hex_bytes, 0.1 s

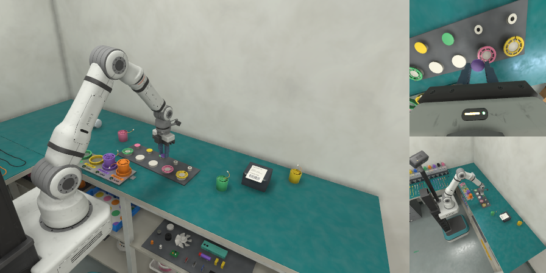R -153 704 1072, 1 100 0, 76 -1 -65, 32. Base. Camera 807, 3 48 87, 100 -7 0

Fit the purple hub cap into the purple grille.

7166F77DE7FE7FD7DCFFD800800800
